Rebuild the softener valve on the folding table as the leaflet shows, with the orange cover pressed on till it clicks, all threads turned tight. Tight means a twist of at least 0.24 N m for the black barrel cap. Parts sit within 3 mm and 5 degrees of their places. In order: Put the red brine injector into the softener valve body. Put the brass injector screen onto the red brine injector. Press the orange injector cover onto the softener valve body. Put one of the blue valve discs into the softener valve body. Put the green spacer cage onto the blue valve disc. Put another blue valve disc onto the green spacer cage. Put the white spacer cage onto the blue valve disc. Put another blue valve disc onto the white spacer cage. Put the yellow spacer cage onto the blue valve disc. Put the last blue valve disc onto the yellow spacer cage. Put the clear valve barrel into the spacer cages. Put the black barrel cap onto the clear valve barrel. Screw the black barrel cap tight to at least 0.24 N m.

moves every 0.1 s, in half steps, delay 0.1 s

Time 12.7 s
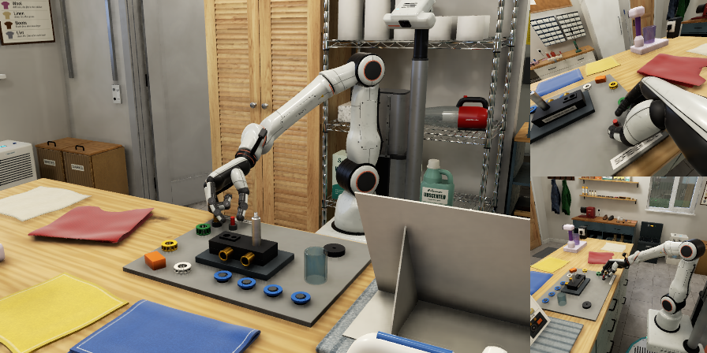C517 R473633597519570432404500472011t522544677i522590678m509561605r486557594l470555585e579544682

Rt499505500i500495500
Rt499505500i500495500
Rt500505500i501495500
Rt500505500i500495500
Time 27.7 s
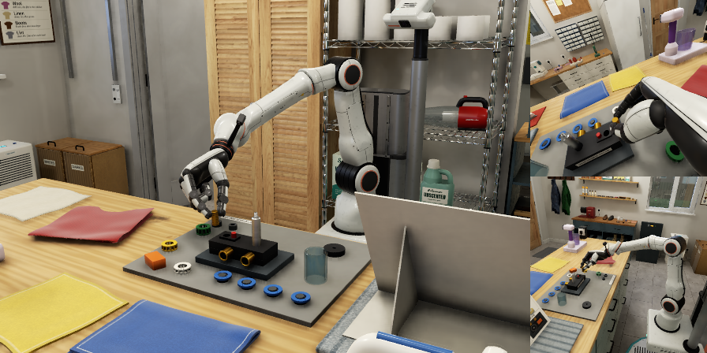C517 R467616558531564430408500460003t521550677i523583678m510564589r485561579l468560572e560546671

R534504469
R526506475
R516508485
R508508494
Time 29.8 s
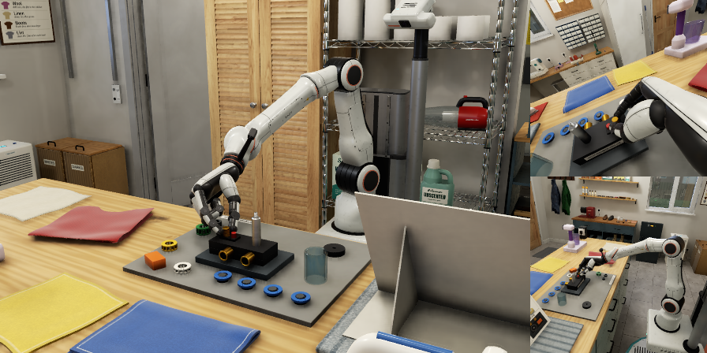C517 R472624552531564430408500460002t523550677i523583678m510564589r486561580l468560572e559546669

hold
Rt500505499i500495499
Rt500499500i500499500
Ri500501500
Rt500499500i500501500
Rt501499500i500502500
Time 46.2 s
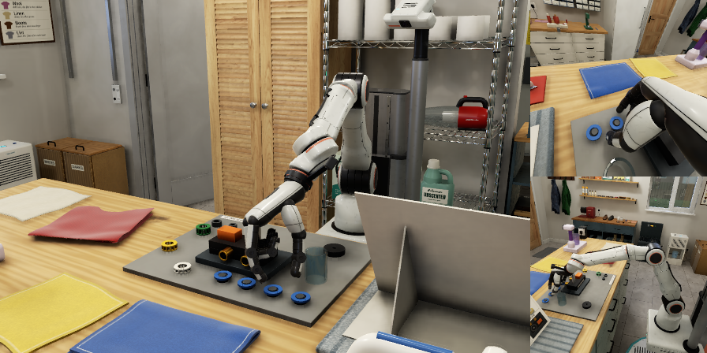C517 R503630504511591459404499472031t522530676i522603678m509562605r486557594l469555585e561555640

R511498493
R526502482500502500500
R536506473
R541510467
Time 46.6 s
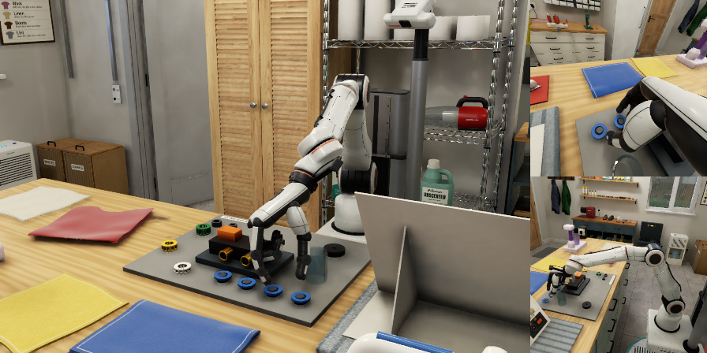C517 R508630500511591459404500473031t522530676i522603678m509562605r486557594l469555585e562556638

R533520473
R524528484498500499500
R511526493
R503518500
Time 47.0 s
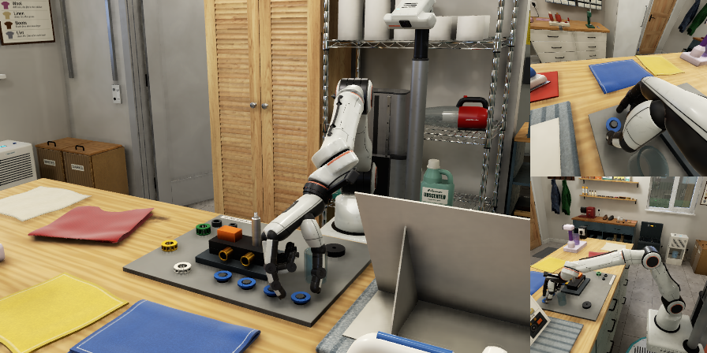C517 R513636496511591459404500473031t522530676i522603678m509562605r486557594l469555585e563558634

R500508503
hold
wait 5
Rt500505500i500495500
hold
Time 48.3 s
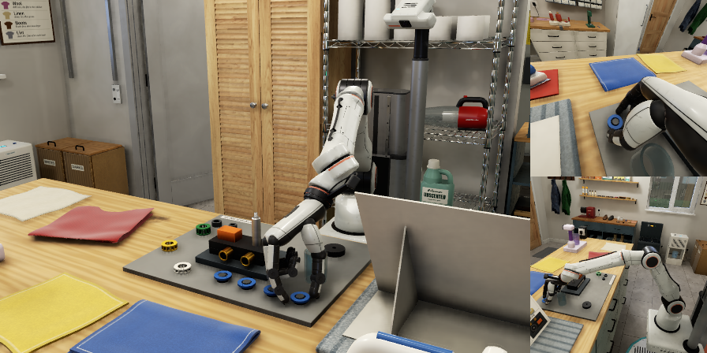C517 R513637496511590459404500473023t522535676i522597678m509562605r486557594l469555585e563558634

Rt499500500i500498499
Rt500503499i500495498m500500498r500500499l501501499
Rt501506499i501493498m500499495r500500496l501501496
hold
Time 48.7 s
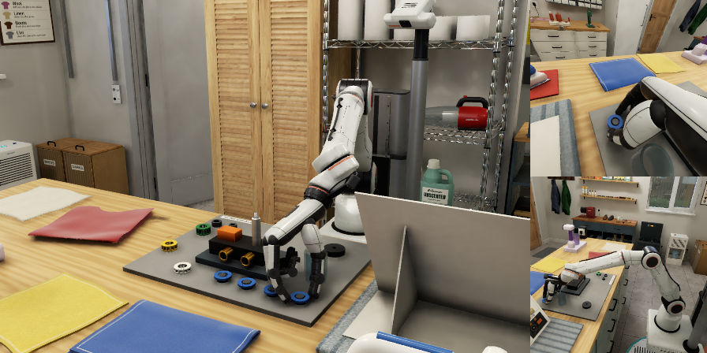C517 R513637496511590459404500473020t521536676i522594678m509562604r486557593l470556584e563558634

Rt500504499i500497499m500500495r500500496l501501496
Rt500503499i500498500m500500496r500500496l500501497
Rm500501497r500501497l500501497
Rm500501498r500501498
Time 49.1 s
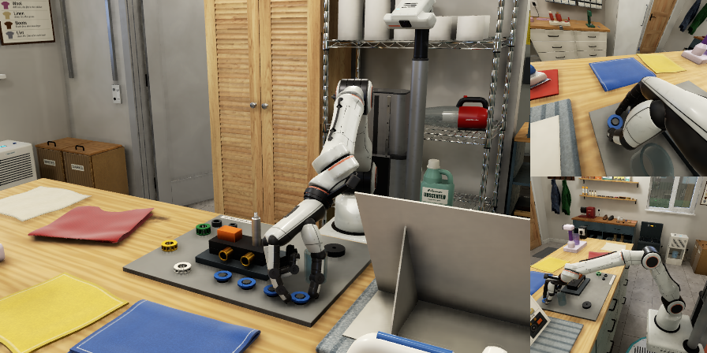C517 R513637496511590459404500473020t522537676i521594678m509561598r486557587l470557579e563558634

R499498502r500501499
R499492502
R499478502
R498460509
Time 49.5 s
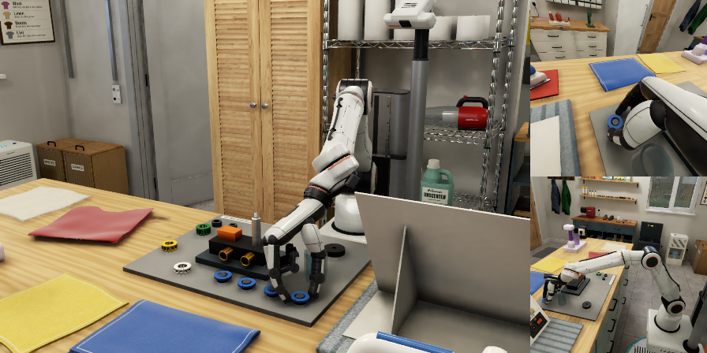C517 R513636496511590459404500473021t522537676i521594678m509562596r486558586l470557577e563558634

R493444518
R485434530
R476428543
R470424556
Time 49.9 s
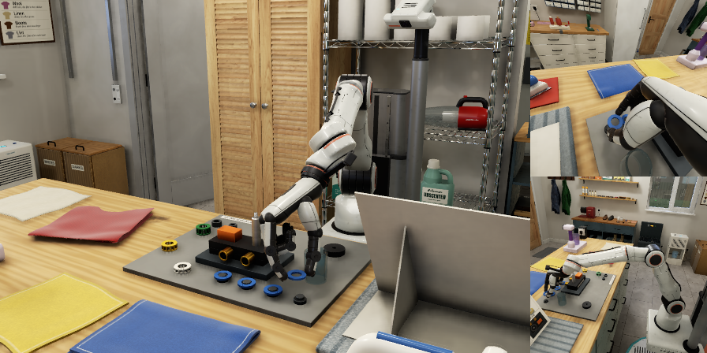C517 R510622502511590459404500473021t522537676i521594678m509562596r486558586l470557577e563554641

R467426566
R465432572
R463440574t500504500i500495499
R459446578t500505499m500500499r500501499
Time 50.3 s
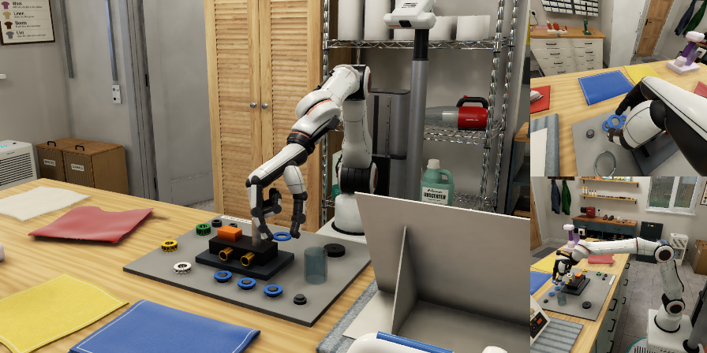C517 R503607517511590458404499473020t522537676i521594678m509562596r486558586l470557577e564549653

R458456580t500506499i500494499m500500498r499501498l500500499
R459470578t500507499i501493499m500500497r499501497l500501498
R465486572r500501497
R469500561t500503500i501496499m500501498l501501498
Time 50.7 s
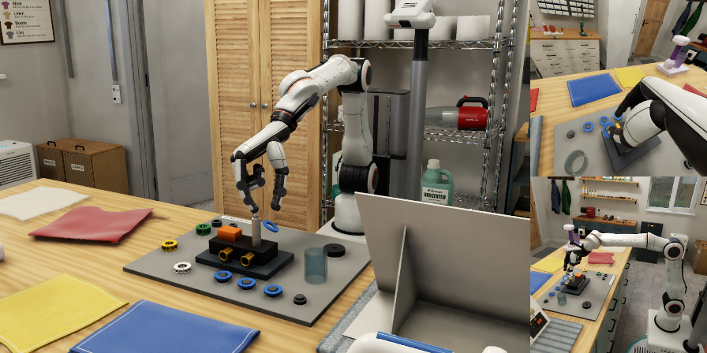C517 R494601534511590458404500473011t522543676i522588677m510562593r486559583l469558576e567545665

R477508546t500502500i500497499r500501498
R487510528t500500501i500499501m499499513r500498511l501497510
R495504512t500502501
Rt500503501i500499501
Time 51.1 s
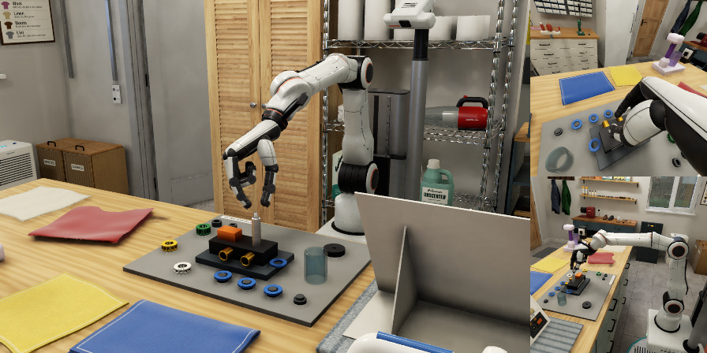C517 R491602540512590459404500473009t522544676i522587678m509561603r486557592l470556583e568545669

Rt500505500i500496500
R500498503500500500500t499505500i500495500
Rt499505500i500495500
Rt500505500i501495500
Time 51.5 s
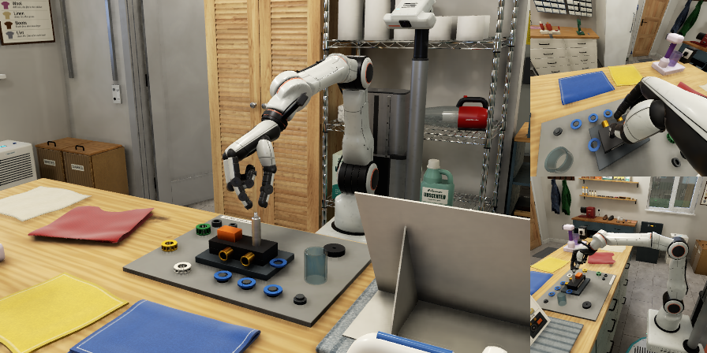C517 R491602540511590459404500473000t521550677i523582678m509562606r486558594l470555585e568545669

Rt500505500i500495500
Rt500505500i500495500
Rt500505500i501495500
Rt500503500i500498500
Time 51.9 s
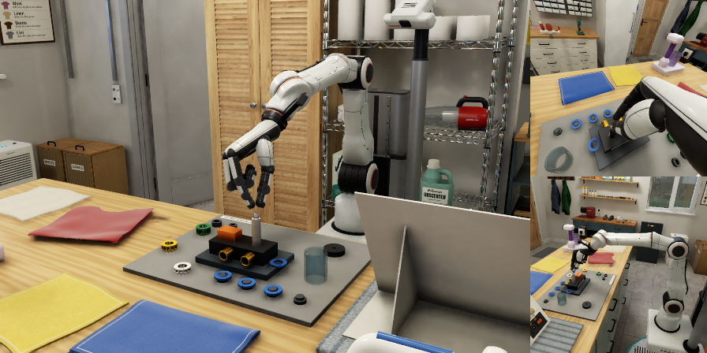C517 R491602540511590459404500473000t521556677i523576679m509562606r486558594l470555585e568545669

Rt499489502i498515503
Rt500471504i497536504
Rt501451503i497552501
Rt501445497i499547496
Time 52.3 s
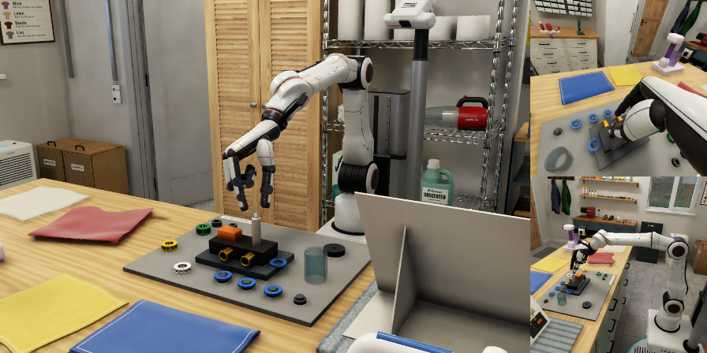C517 R491602540511590459404500473040t521526681i520613683m509562606r486558594l470555585e568545669

Ri501530495
Rt500477495
Ri501512497
Ri501512497
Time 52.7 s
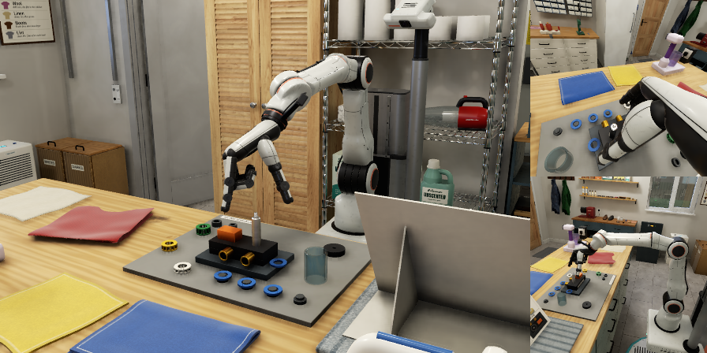C517 R491602540511590459404500473094t522485676i521639679m509562606r486558594l470555585e568545669

Ri500509497
hold
R504502498504496501500t500510502i500494501
R509506492510490503500t500516502i500489501
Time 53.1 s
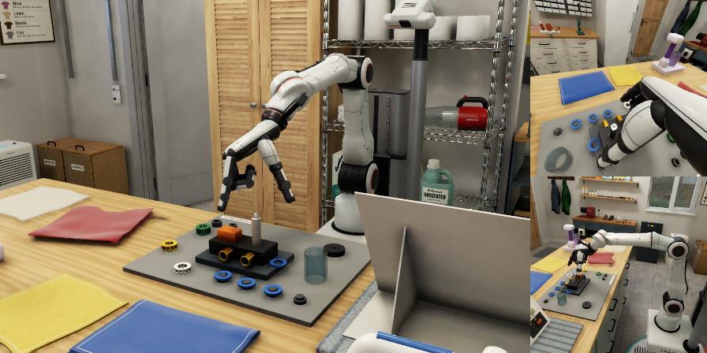C517 R491602540512591459404500473097t522485675i522644678m509562606r486558594l470555585e568545669

R513512485518482507500t500515501
R514516483525476511500t500510499i500494498
R516522482530472515500t499509500i499493499
R518522482533468517500t499511500i499490500
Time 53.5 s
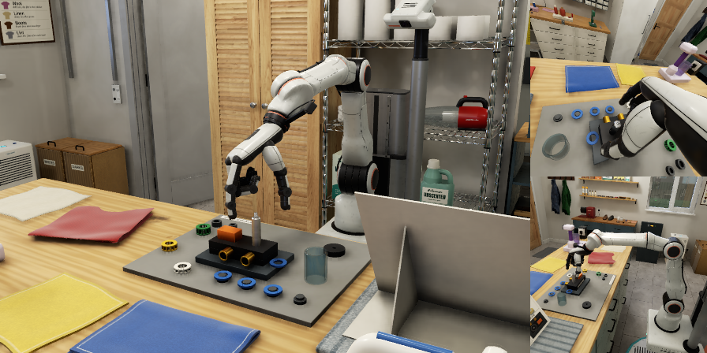C517 R494607537509597479410499456070t522505677i521629678m509562606r486558594l470555585e565547661

R517524483533464520500t500512500i500488500
R519524484533464523500t500509500i500489500
R520526486530466526500t500508499i500489496
R520526486526464528500t500508493i500488487
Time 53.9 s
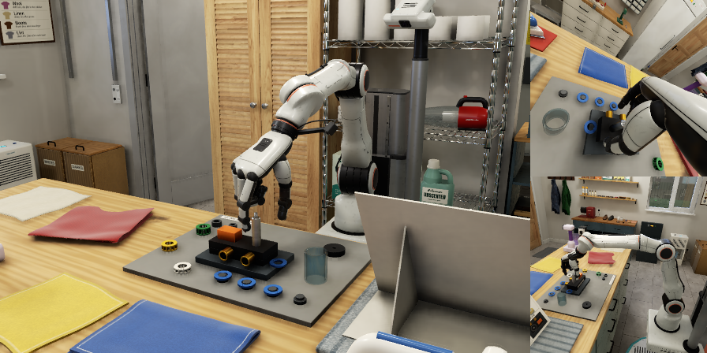C517 R497613535494600506425500434049t521518677i521614677m509562606r486558594l470555585e563549652

R522530487525464529500t500510486i502488480
R523534488524466531500t500506487i501495488
R523544488519472527500t500502494i501497492
R523554488514478520500t502505491
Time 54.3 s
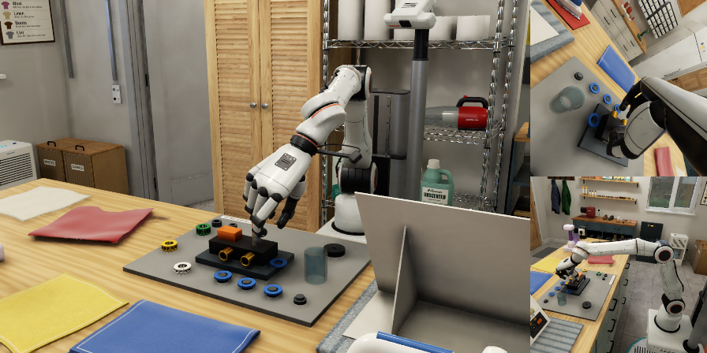C517 R501621532469593520445499417033t521527663i523602659m509562606r486558594l470555585e565550648

R519556490507488511500t502506492
R516550493502496504500t502503495
R510532498t501500499
R503512500t501499499
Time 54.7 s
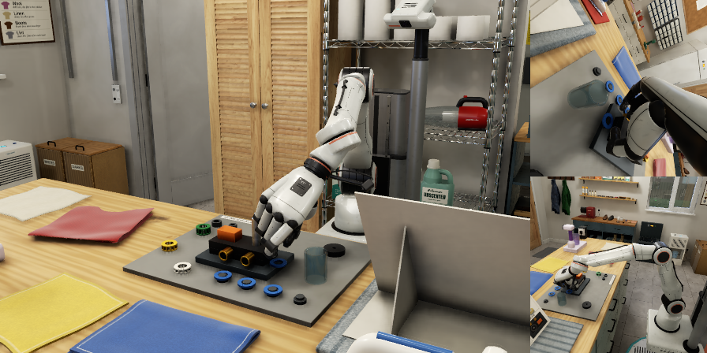C517 R504631530463590522449500414028t524532656i523601656m509562606r486558594l470555585e566551646

Rt499500499
R500498503
hold
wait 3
R492512506
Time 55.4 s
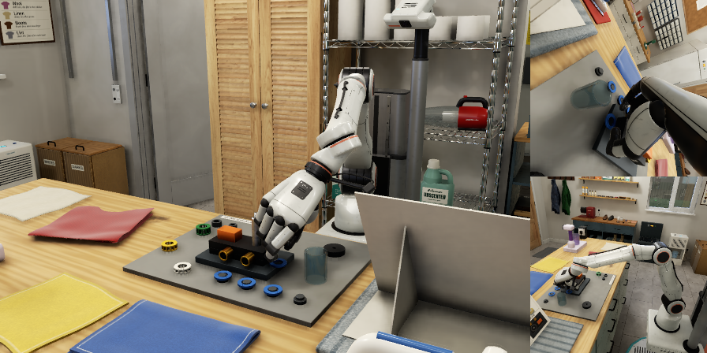C517 R504632530463591521449500414028t523532655i523601656m509562606r486558594l470555585e566551646

R485528508
R486532507500498500500
R496522505
R500512503
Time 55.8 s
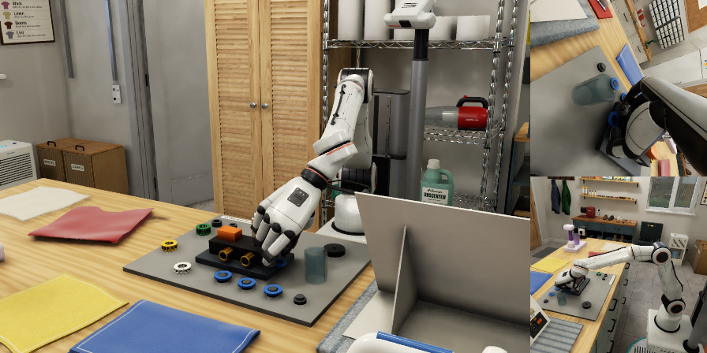C517 R502637530463591521450500413028t523532655i523601656m509562606r486558594l470555585e565552645

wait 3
Ri500501501
R500502503500500500500
Rt501500500
hold
hold
Rt501507500i500496500
hold
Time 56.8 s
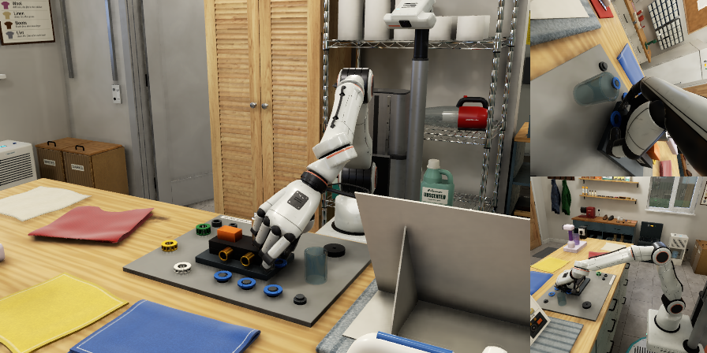C517 R502638530463591520450499413028t523532654i523600656m509562606r486558594l470555585e565552645

Ri501495500
Rt501503500i501496500
Ri500496500
Ri500496501
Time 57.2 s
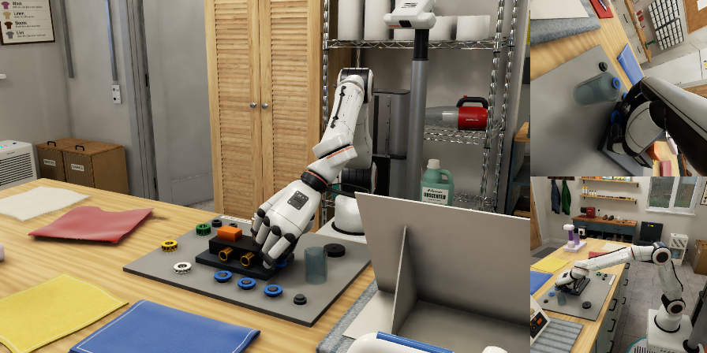C517 R502638530463591520450499413018t524539654i524595656m509562606r486558594l470555585e565552645

Rt500502501i500496501
Rt500502500i500496500
Rt500503500i501495500
Rt500499499i500498499l500500499
Rt500502499i500496499m500500496r500500497l500500497
Rm500499495r500500496l501500496
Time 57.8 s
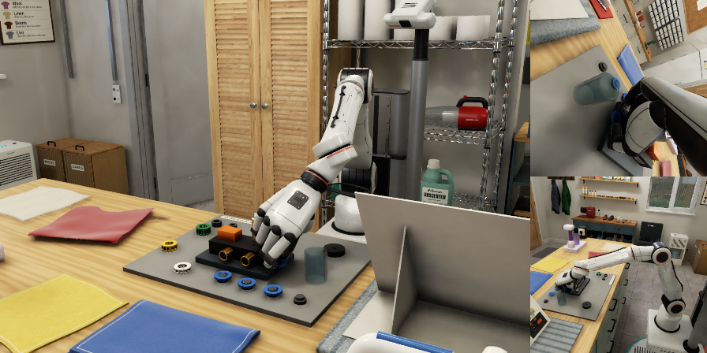C517 R502638530463591520450499413015t524540654i524592656m509561605r486558593l470556584e565552645

Rt501503499i501496499m500500495r500500496l501501496
Rt501504499m500500495r500500496l501501496
Rm500500495r500500496l501501497
Rm500500496r500501496l500501497
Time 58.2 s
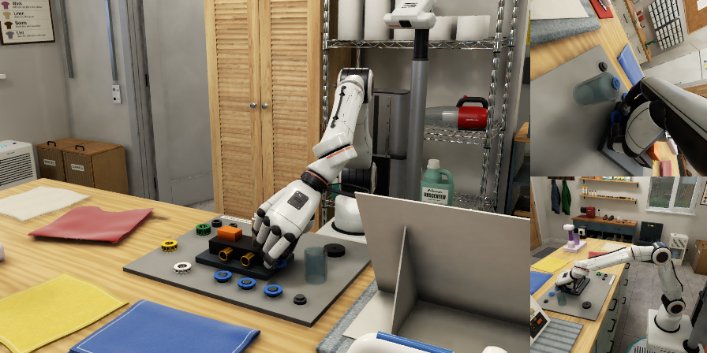C517 R502638530463591520450499413015t524540654i525592656m509561598r486557588l470557579e565552645

Rm500500496r500501496l500501497
R503498503
R507486501m500501497r499501497l500501498
R519476503
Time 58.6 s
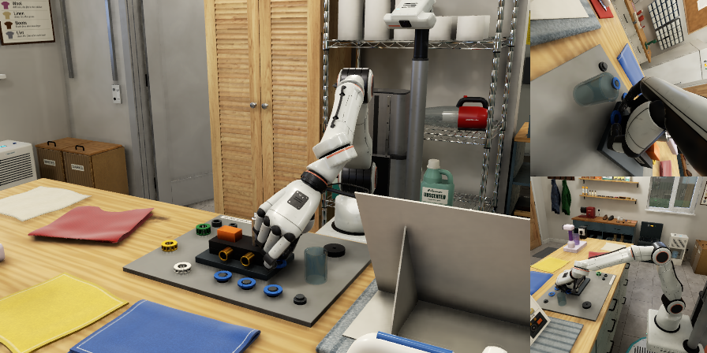C517 R502637530463591521450500413015t524541655i525592656m509561593r486558583l470558576e565552645

R539472510t500502499i500497499m500501500r499502499
R550480527i500498499m500501502r500501501l501499501
R548490549m500500503r500500502l501499502
R539496565m500500503r500499503
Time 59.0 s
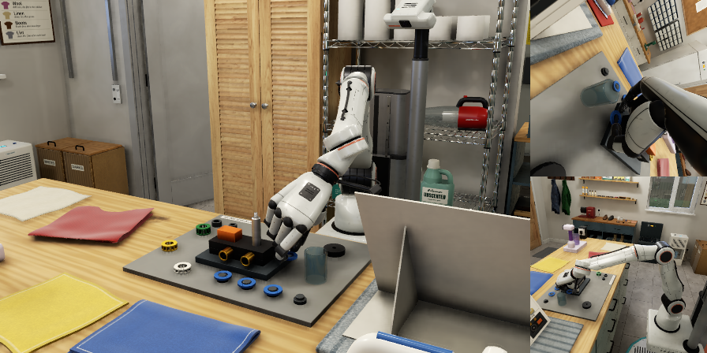C517 R511633534463591520450499413016t524540654i524592656m509563593r486560583l470558575e569548653

R530500570t500503499i500497499
R524504573r499500500
R520506575m500500499r500501499
R516508574t500504499i500496499m500500498r500501498l500501499
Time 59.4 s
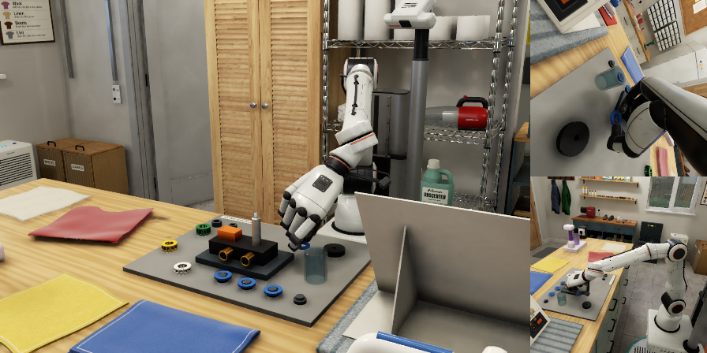C517 R517633547462591520451498413016t524540654i524592656m509563596r486559585l470557577e572545664

R513512571m500500497r500501498l500501498
R509518560i501496499r500501498
R505522541r500501498
R500520521
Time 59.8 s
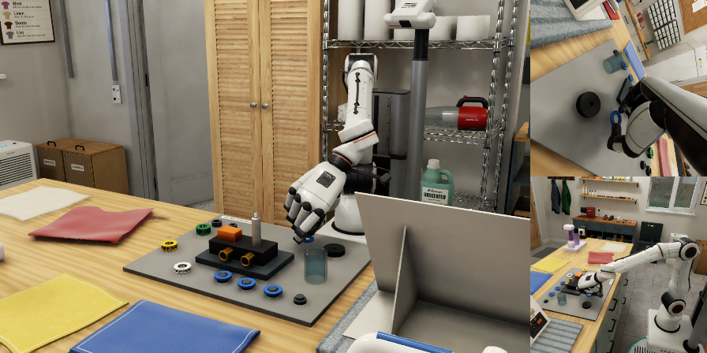C517 R521637563463591520451498413016t524540655i524592657m509563593r486560583l469558575e575544678

Rt500503499
R500500503t500502499i500497498m500500501r500499501l501499501
Rm500500502r500499502l501499502
Ri500498499m500500503r500499503
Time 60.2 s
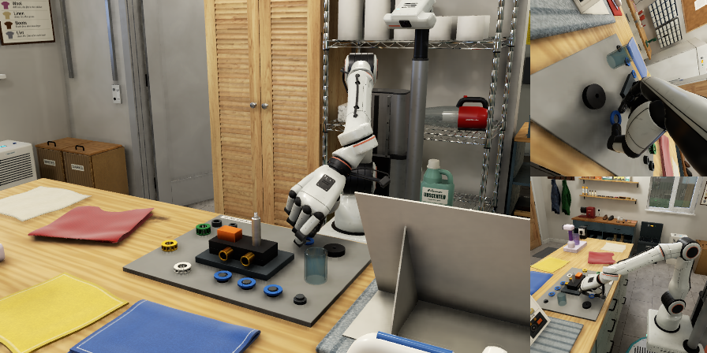C517 R521639564463591520450499413016t524540655i524591656m509563593r486560583l469558575e575544678

Rl501500502
hold
R499500502
hold
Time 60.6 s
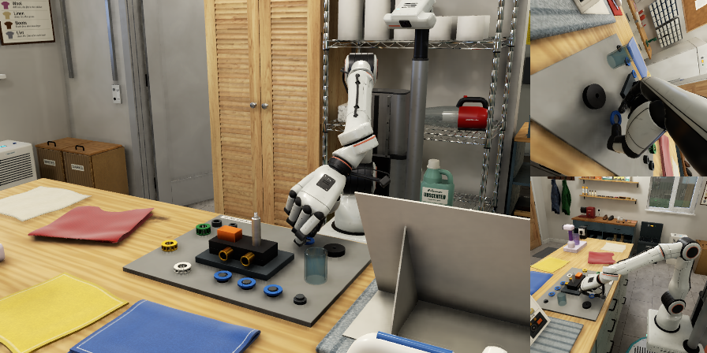C517 R521639564463591521450499413016t524540654i524592656m509563596r486559585l470557577e575544678

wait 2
R499504502
R499512502
R499514502
R500512500
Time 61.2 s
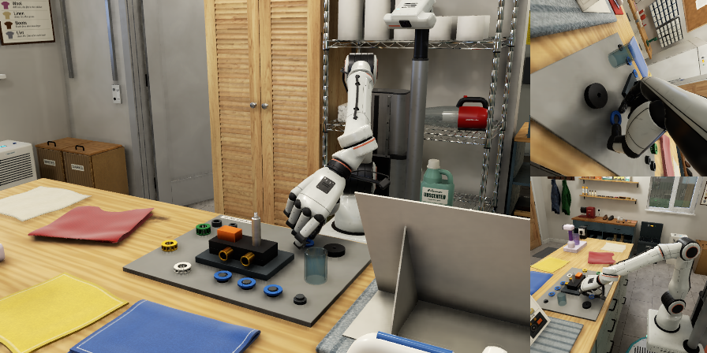C517 R521641564463591521450500413016t524540654i524592656m509563596r486559585l470557577e574544677

hold
R500500503
hold
hold
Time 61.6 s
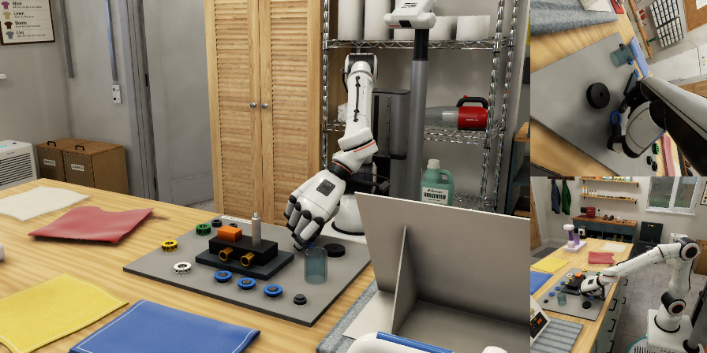C517 R521642564463591521450499413016t524540654i524592656m509563596r486559585l470557577e574544677

Rm500500501
Rt500501500i500499500
Rt500499500i500501500m500500499
Rt500498500i500502500m500500499
Rt500497500i500503500
Rt499493500i499507500m500499505r500500503l500499502
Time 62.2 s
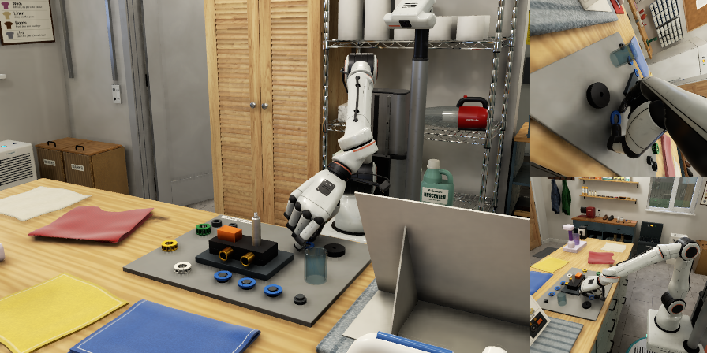C517 R521642564463591521450499413018t524539655i524593657m509563595r486559585l470557577e574544677

Ri499507500m500499507r500497505
Rm500500507r500498506l500499502
Rm500500505l500500502
Rr500500503l500500502
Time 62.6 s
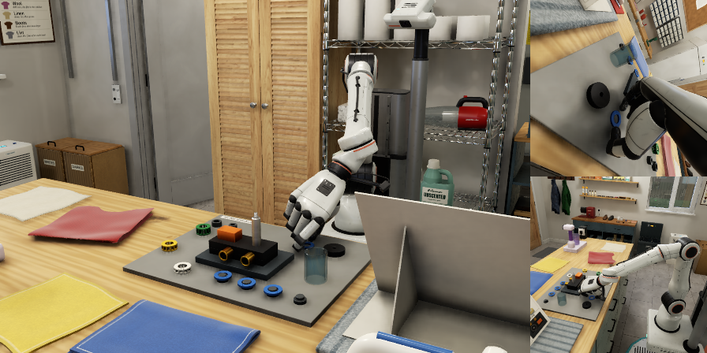C517 R521642564463591521450499413027t523533655i523600657m509562603r486557591l469556580e574544677

Rl500500502
Rl501500502
Rr500500501l501500502
hold
R499496502l500499502
R499492502497502495500
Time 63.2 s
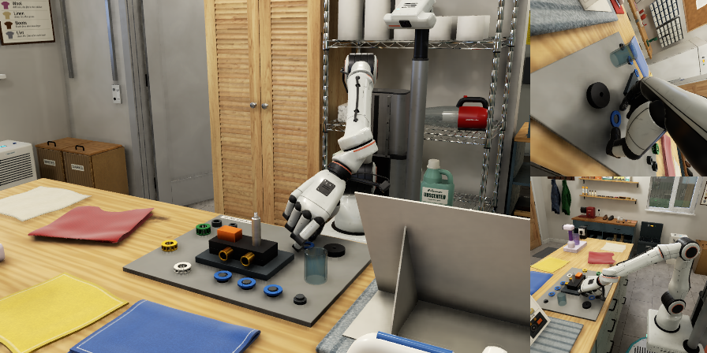C517 R521642564463591521450499413028t523532655i523600657m509562605r486557594l470556584e574544677

R499486502493502489500
R497486503490502481500
R497488503484504473500
R496492505479504466500
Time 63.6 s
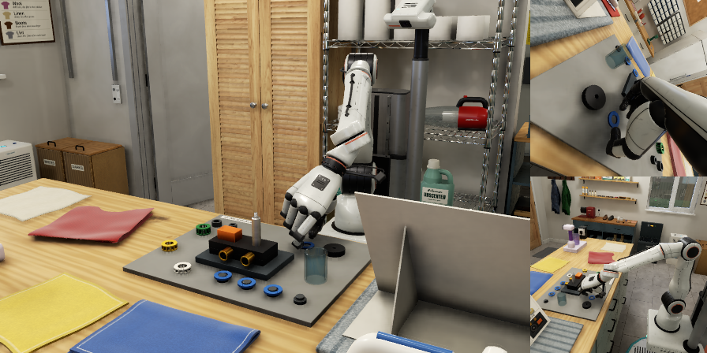C517 R521640564476596514448500414028t523532655i523601657m509562605r486557594l469555585e575544681

R496494505477504465500
R496496505477504465500
R497498503479506466500
R496498502481506470500
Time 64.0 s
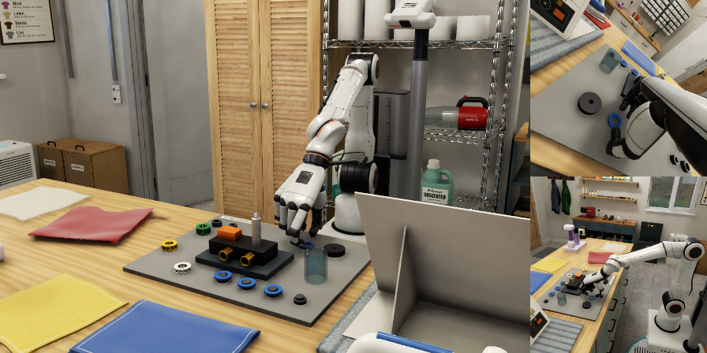C517 R522639564502600498446500416028t523532655i523601657m509562605r486557594l469555585e577544685

R496500502484504476500
R497500503489502485500
hold
hold
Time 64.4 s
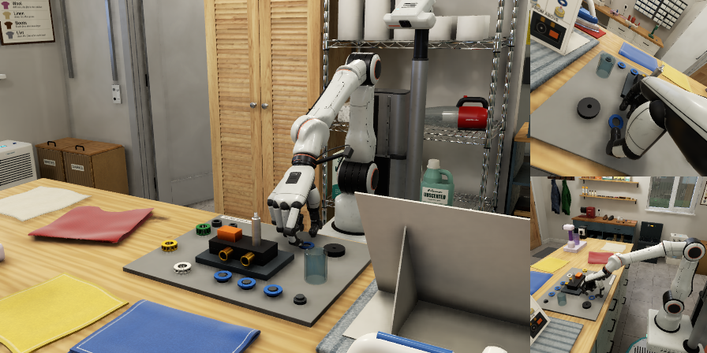C517 R522639564514599490444499417028t523532655i523601657m509562605r486557594l469555585e577544685

hold
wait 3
R499508502
R497516500
R497518500
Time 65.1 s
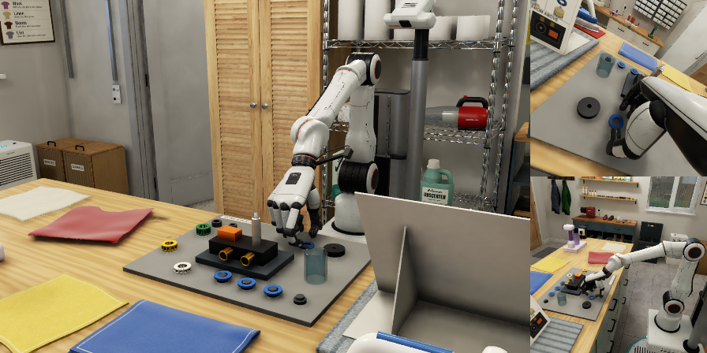C517 R522641564514599490444499417028t523532655i523601657m509562605r486557594l469555585e577544684

R500512500
R502506501
hold
hold
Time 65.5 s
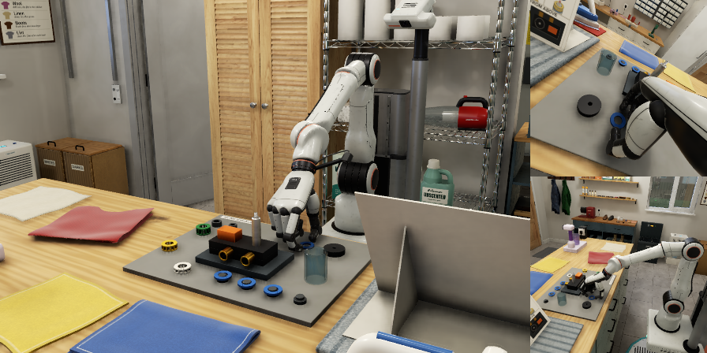C517 R522643563514599490444499417028t523532655i523601657m509562605r486557594l469555585e577544684

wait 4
Rt501507500i501495500
hold
Ri501495500
Rt500503500i500495500
Ri500495500
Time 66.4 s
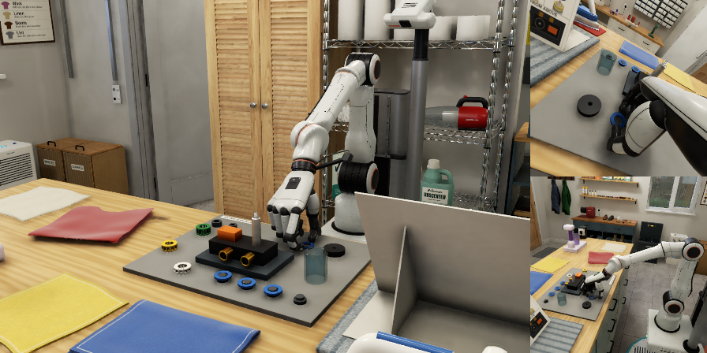C517 R522643563514599490444499417018t524539655i524595657m509562605r486557594l469555585e577544684

Rt500502500i500495500
Rt500498499i500499499
Rt500501499i500497498m500500498r500501498l501501498
Rt500502499m500500495r500500496l501501496
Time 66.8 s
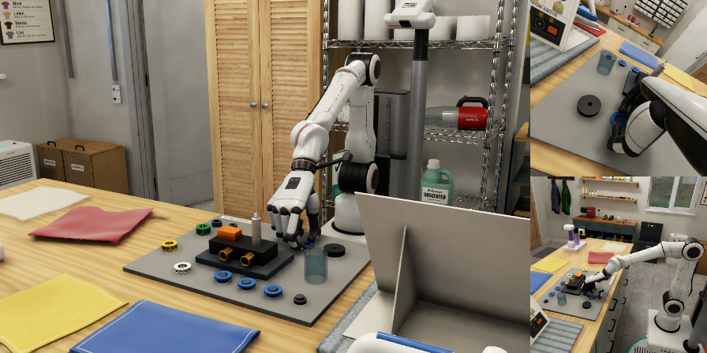C517 R522643563514599490444499417017t524539654i524592656m509561605r486557594l469555585e577544684

Rt501504499i501496499r500500496
Rm500500495r500500496l501501496
Rm500500496r500500496l501501497
Rt500504499i500496499m500500496r500500496l500501497
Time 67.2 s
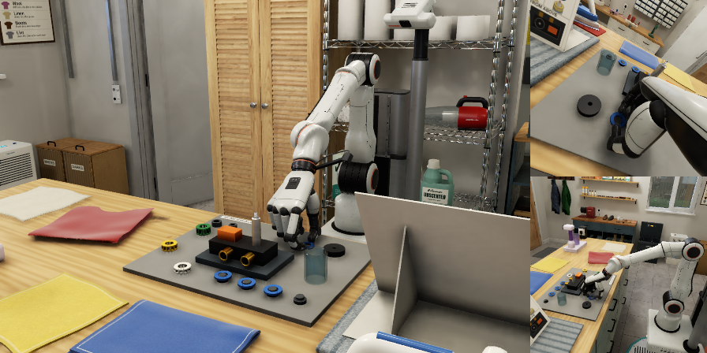C517 R522643563514599490444499417016t524539654i525591656m509562598r486557589l470557580e577544684

Rm500500496r499501496l500500497
Rm500501496r499501496l500501497
hold
Rm500501498r500502498l500501498
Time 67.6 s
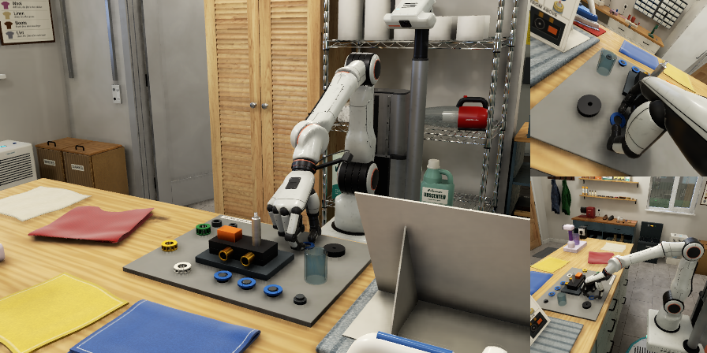C517 R522643563514599490444499417017t524539655i524591657m509562593r486558584l469558576e577544684

hold
R500502500
hold
Rr499501499
hold
R499498502
R499488502
R500474500
